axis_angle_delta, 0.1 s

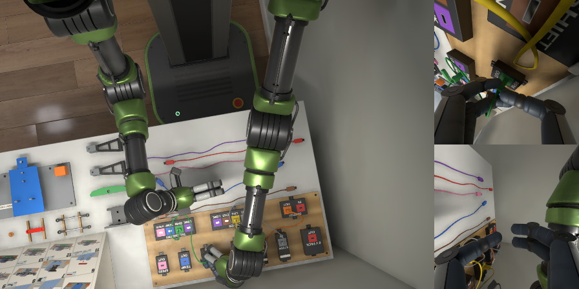R 486 -8 155, -8 96 -26, -7 25 97, 13, tips 0 -16 130, 12 15 130, -12 15 130. L 696 -91 35, -21 -55 -81, 90 22 -38, 0, tips 0 0 123, 12 -15 134, -12 4 124. Base. Camera 461 -21 1401, -7 2 -100, 17 98 0

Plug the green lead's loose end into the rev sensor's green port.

right position: 0.1 0.0 0.0; gripper: 1.4; thumb: 0.0 0.0 0.0; index: 0.0 0.0 0.0; middle: 0.0 0.0 0.0
left position: -0.2 0.2 -0.5; rotation: 0.04 0.07 1.00 1.0; thumb: 0.0 0.4 0.2; index: 0.0 1.2 -0.8; middle: 0.0 -0.8 0.3
base: 0.0 0.0 0.0
